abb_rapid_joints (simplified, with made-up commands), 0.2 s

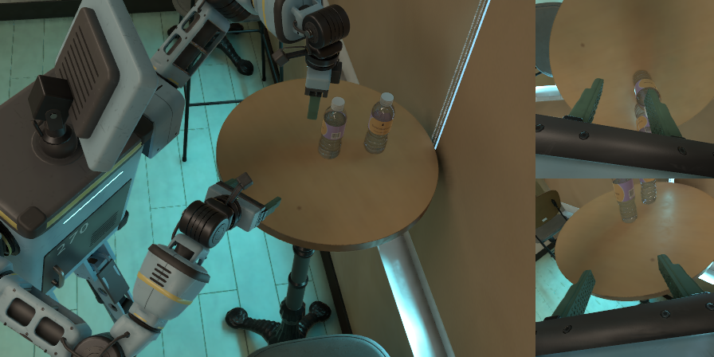R joints 92 1 -60 98 -100 58 -1, 383 222 1219, -2 90 -44, 100 2 0, 84. L joints 5 129 33 89 -51 106 -132, 382 427 1323, -1 1 -100, -47 88 1, 55. Torso joints 480. Camera 872 -575 2379, -33 56 -77, 82 57 6
T_ROB_R: MoveAbsJ [92.5,0.6,-59.6,98.0,-100.2,57.5,-0.7], v10, fine, tool0;
T_ROB_R: g_MoveTo 84.1;
T_ROB_L: MoveAbsJ [4.9,128.6,32.9,89.2,-51.5,105.7,-132.5], v10, fine, tool0;
T_ROB_L: g_MoveTo 55.4;
Set_torso [480.5];

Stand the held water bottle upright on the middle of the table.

T_ROB_L: MoveAbsJ [5.0,128.9,33.2,89.6,-50.7,105.7,-131.8], v40, fine, tool0;
